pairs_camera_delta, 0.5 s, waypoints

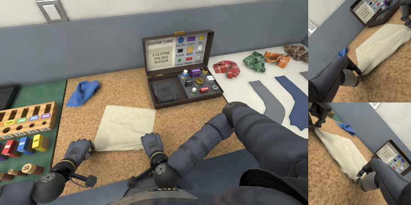R -28 188 609, -4 29 95, -39 -89 26, 0, tips 14 41 123, 17 52 124, 7 45 63, -10 43 56, -22 42 51. L -270 209 591, -3 36 93, -8 93 -36, 0, tips 16 -40 125, 16 -53 126, 6 -45 63, -10 -43 56, -22 -42 51. Base. Head -8 55. Camera 627, 0 -58 -82

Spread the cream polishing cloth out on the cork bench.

R: position x=+2 y=+2 z=-5 rotation rx=+0.0 ry=+0.1 rz=+0.0 thumb thumb_x=+2 thumb_y=-5 thumb_z=+1 index index_x=-1 index_y=+6 index_z=+1 middle middle_x=+0 middle_y=-1 middle_z=+9 ring ring_x=+0 ring_y=-2 ring_z=+6 little little_x=+1 little_y=-2 little_z=+7 | L: position x=-1 y=+2 z=-6 thumb thumb_x=-1 thumb_y=+1 thumb_z=-1 index index_x=+0 index_y=-2 index_z=-1 middle middle_x=+0 middle_y=+1 middle_z=+7 ring ring_x=+0 ring_y=+2 ring_z=+8 little little_x=+1 little_y=+2 little_z=+4 | head pan=-0.2 tilt=+0.0
